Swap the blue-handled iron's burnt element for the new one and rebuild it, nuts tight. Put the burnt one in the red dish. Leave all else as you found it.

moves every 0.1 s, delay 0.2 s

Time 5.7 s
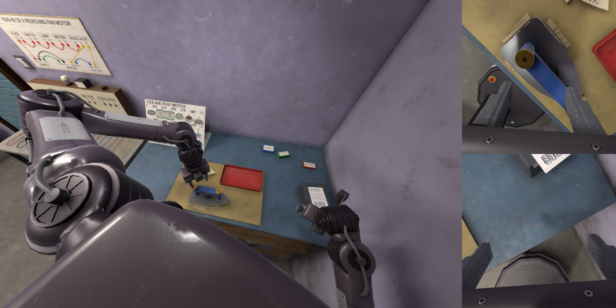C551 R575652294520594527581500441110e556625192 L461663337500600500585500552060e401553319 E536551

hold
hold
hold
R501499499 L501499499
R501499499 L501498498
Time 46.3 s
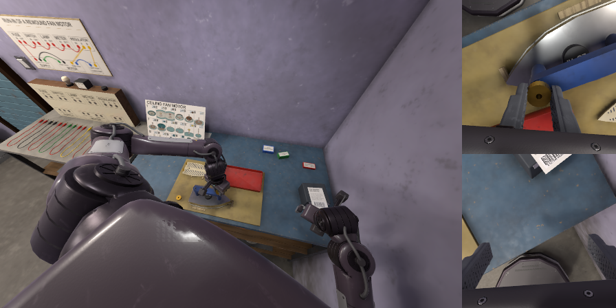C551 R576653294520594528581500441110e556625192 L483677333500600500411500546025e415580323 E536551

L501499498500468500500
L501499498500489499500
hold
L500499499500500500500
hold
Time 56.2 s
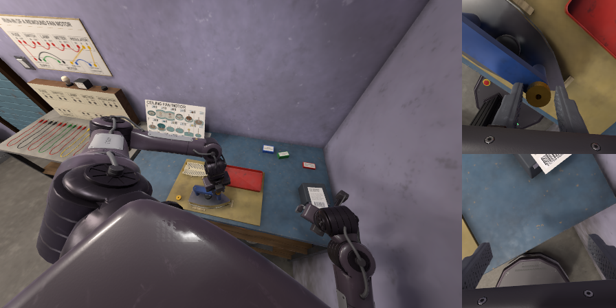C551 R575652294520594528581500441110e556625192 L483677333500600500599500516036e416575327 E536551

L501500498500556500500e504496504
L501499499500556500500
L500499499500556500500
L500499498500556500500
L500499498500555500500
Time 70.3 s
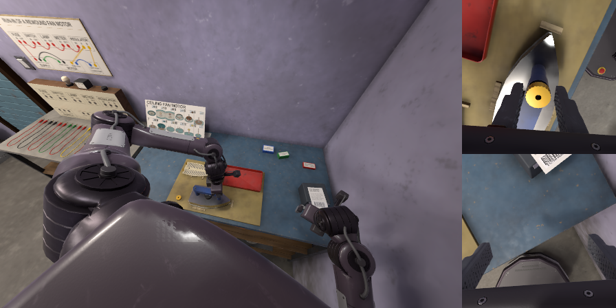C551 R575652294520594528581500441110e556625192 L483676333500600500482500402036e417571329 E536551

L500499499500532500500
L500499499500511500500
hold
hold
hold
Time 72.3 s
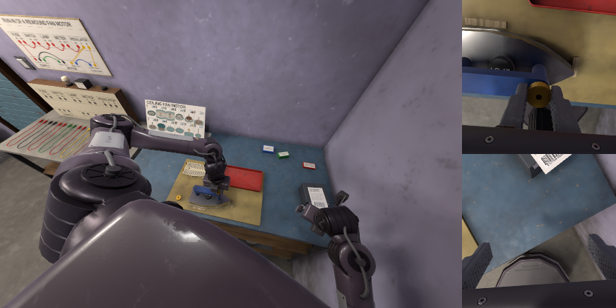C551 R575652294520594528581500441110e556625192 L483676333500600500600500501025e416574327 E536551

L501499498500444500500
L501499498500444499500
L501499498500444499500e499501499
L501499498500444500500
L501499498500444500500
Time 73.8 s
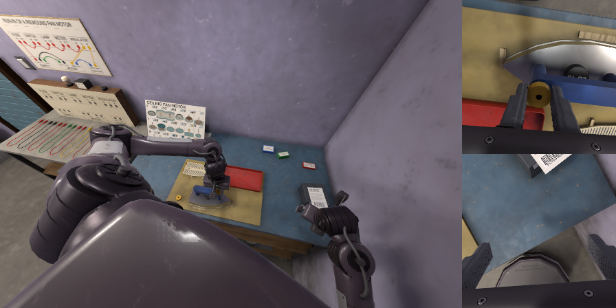C551 R575653294520594528581500441110e556625192 L483676333500600500400500501025e415580323 E536551

hold
hold
L499488499
L495478501500502500500
L481481507500509501500
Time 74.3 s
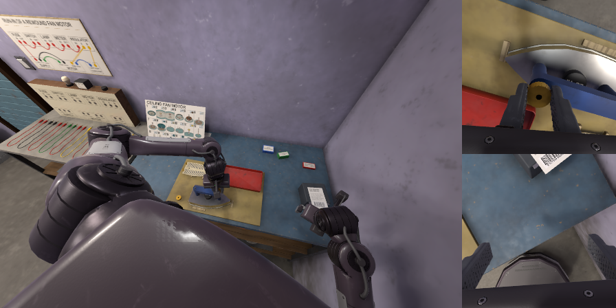C551 R575653294520594528581500441110e556625192 L483675333500600500400500497025e414579323 E536551

L467488513500517501500
L458494517500521500500
L455498519500522500500
L454499520501522500500
L455499520501522500500
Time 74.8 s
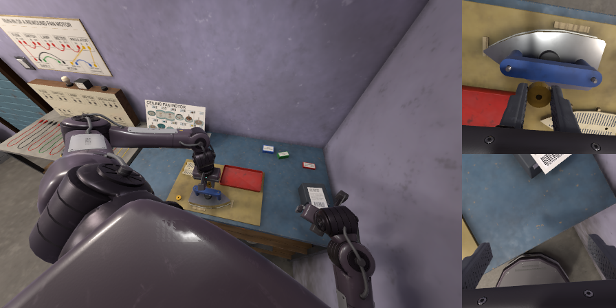C551 R575653294520594528581500441110e556625192 L468668340500600500403500523025e403565319 E536551

L455500519500522500500
L455503519500523500500
L457511518500522500500
L462520516501519500500
L470532512501515500500
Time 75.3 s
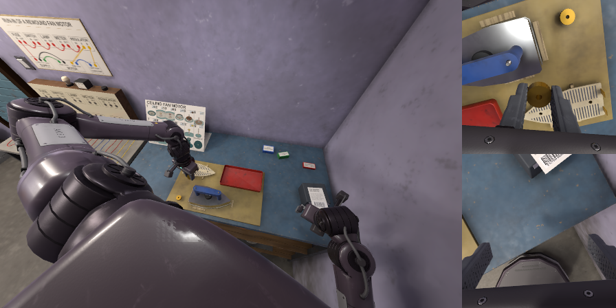C551 R576653294520594528581500441110e556625192 L445669350500600500419500558025e397554315 E536551

L480541508501511501500
L490546504500506501500
L496546501
L500540499
L500532498501500500500e513524505
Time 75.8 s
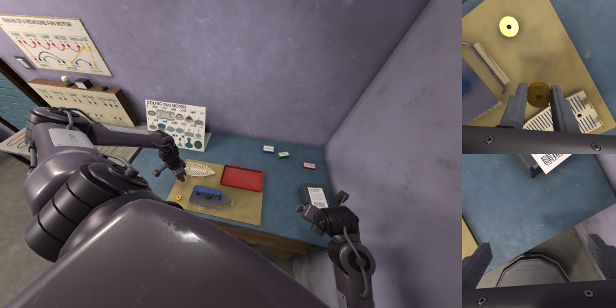C551 R576653294520594528581500441110e556625192 L431688357500600500436500576025e400563316 E536551

L500523498
L501514499501500500519
L500506498
hold
L500499498
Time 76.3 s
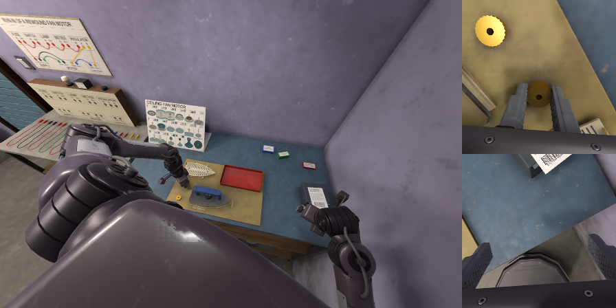C551 R576652294520594528581500441110e556625192 L430705357500600500436500577025e406575318 E536551

hold
hold
hold
hold
L500487499
L500473499
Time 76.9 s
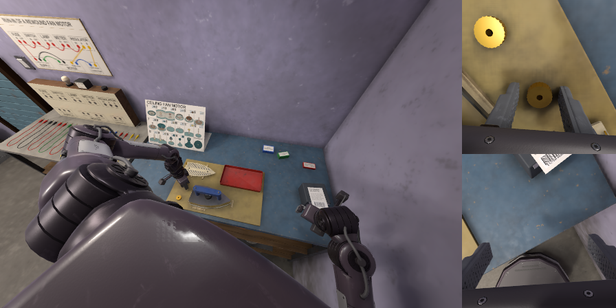C551 R576652294520594528581500441110e556625192 L430705357500600500436500577044e406575318 E536551

L501460499500501500500
L503452497500502500504
L509449494500506500500
L517452489500512500500
L528462483500520500500
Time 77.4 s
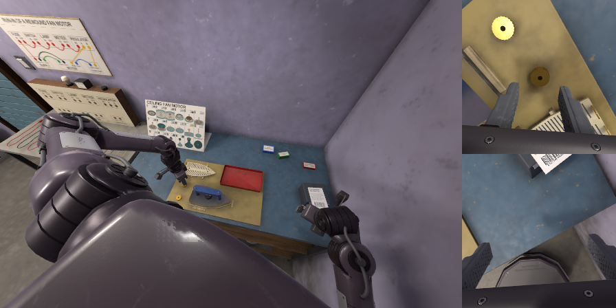C551 R576652294520594528581500441110e556625192 L431686356500600501438499578044e399559316 E536551

L538474478500527500500
L544487474499532500500
L546495473499533500500
L543498475500531500500
L538499477500528500500
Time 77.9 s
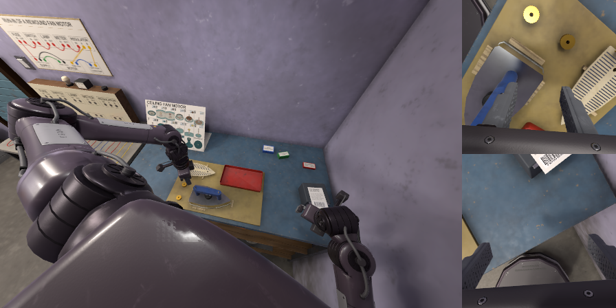C551 R576652294520594528581500441110e556625192 L450671346500600500480500598048e399558316 E536551

L529500482500521500500
L519500488500514500500
L509499493
L503499497
L500499499500500500500
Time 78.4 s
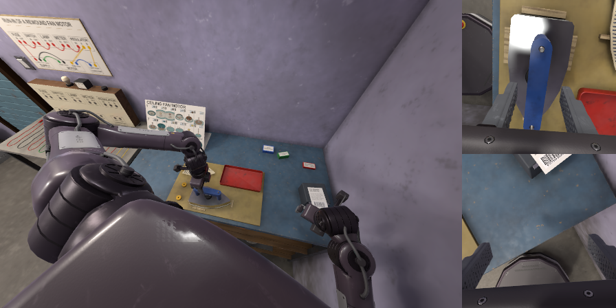C551 R575652294520594528581500441110e556625192 L466671337500600500521500598048e403566319 E536551

hold
L500501498
L500509498
L500517498
L500520499
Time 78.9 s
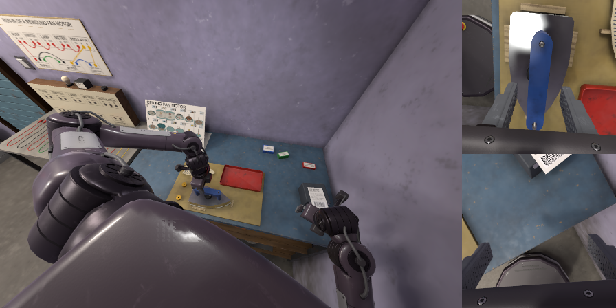C551 R576652294520594528581500441110e556625192 L466672337500600500521500598048e404567319 E536551

L500520499
L500516499
L500512498
hold
hold
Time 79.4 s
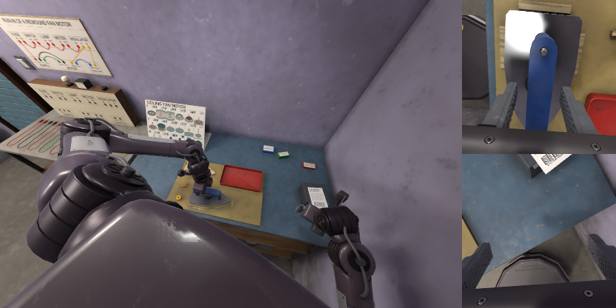C551 R576652294520594528581500441110e556625192 L466683336500600500521500598048e406572319 E536551

hold
L500499499500500500460
L500500499500500500460
L501500499500500500460
hold
L500498499501500500466
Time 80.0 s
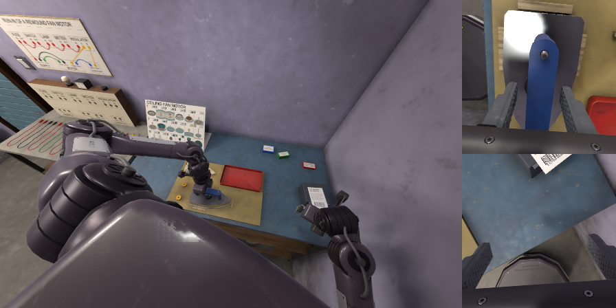C551 R576652294520594528581500441110e556625192 L466684336500600500521500598042e406572320 E536551

hold
hold
hold
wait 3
L500489499
L500478499
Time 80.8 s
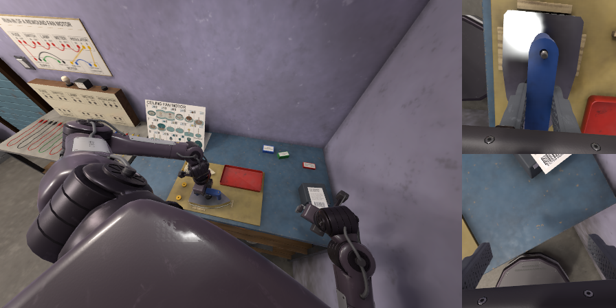C551 R576652294520594528581500441110e556625192 L466684336500600500521500598025e406572319 E536551

L500471499
L500469498
L500469498
L500470499
L501473499
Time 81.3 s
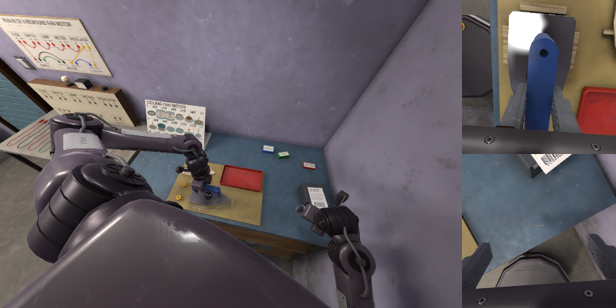C551 R576652294520594528581500441110e556625192 L466671336500600501521499598025e403564319 E536551

L500479498
L500488499
hold
hold
L501499498
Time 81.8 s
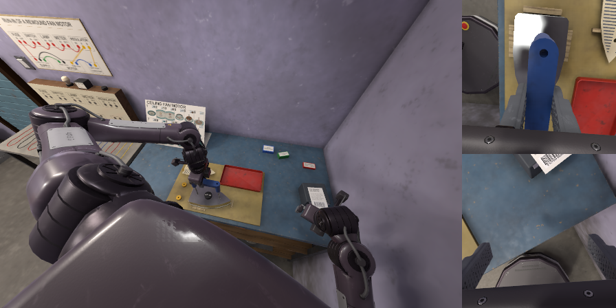C551 R576652294520594528581500441110e556625192 L466660337500600500521500598025e401560318 E536551

L502498498
L510497499
L520496500
L533497501e523523516
L543499501
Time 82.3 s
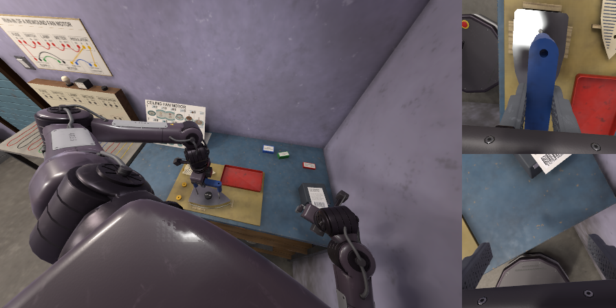C551 R576652294520594528581500441110e556625192 L470660337500600500521500598025e404564320 E536551

L548499502500500500500e539527521
L549499501e543518522
L549500502e546508523
L548502501e548500522
L547508501e549497519
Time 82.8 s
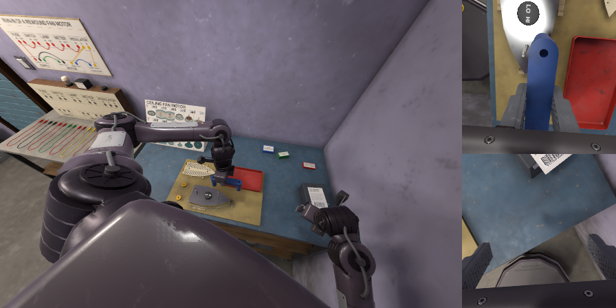C551 R575652294520594528581500441110e556625192 L496660338500600500521500598025e425575332 E536551

L544517501e548496515
L535528501e541505507
L525537501
L514544500
L506545499
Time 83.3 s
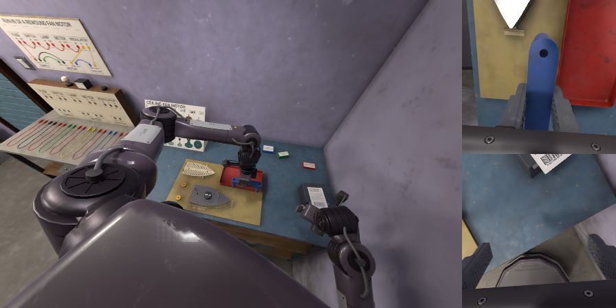C551 R575652294520594528581500441110e556625192 L516672340499600500521500598025e448577337 E536551

L501540498
L499532498
L499522498
L499515498500500500523
L499507499
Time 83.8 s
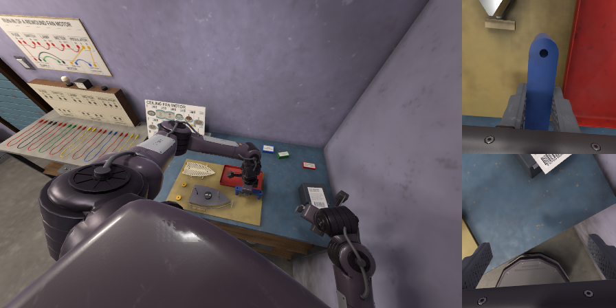C551 R575652294520594528581500441110e556625192 L518692340500600500521500598025e454586334 E536551

hold
hold
hold
hold
hold
hold
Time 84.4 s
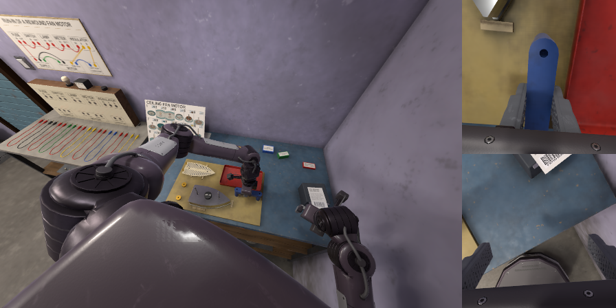C551 R575652294520594528581500441110e556625192 L518694340500600500521500598025e454587333 E536551

hold
hold
hold
hold
L499488499
L498475498
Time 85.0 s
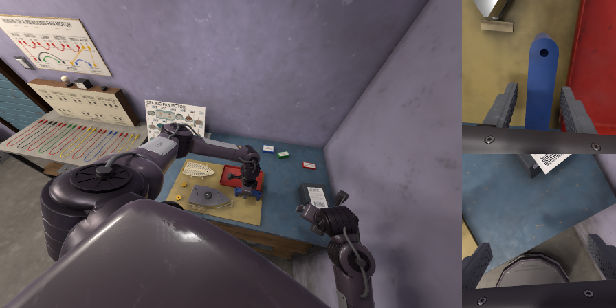C551 R575652294520594528581500441110e556625192 L518694340500600500521500598048e454587333 E536551

L492464498
L484459497500500500512
L472462497
L462471496
L454482495
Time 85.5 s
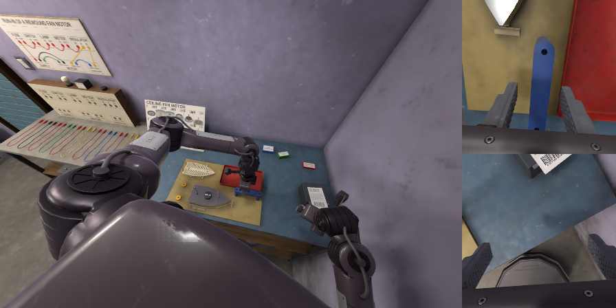C551 R575652294520594528581500441110e556625192 L513678339500600500521500598048e442579336 E536551

L451491495
L450497495
L450499495
L452500495
L456500495
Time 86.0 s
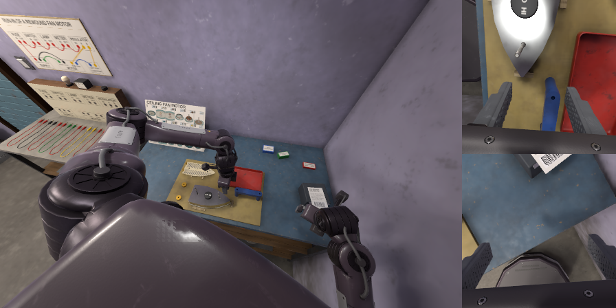C551 R575652294520594528581500441110e556625192 L487671337500600500521500598060e418570330 E536551

L466499495
L476499496
L489499498
L497500499
hold
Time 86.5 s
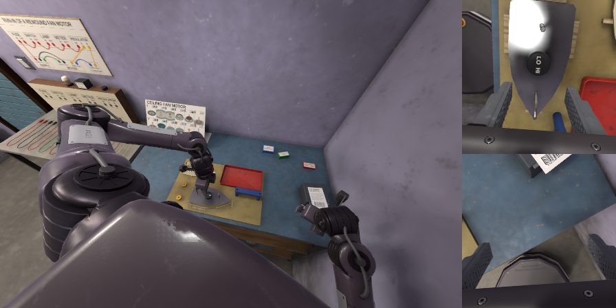C551 R576652294520594528581500441110e556625192 L469671336500600500521500598060e407563323 E536551

hold
L500510498
L499521498
L499528499
L500531499
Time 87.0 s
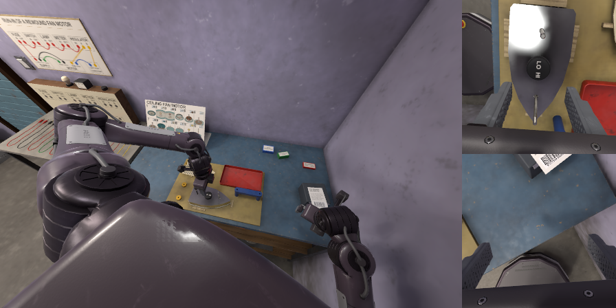C551 R576652294520594528581500441110e556625192 L468675336500600500521500598060e408565324 E536551

L500531499
L500528499
L500521498e510509504
L500514498
L501506499
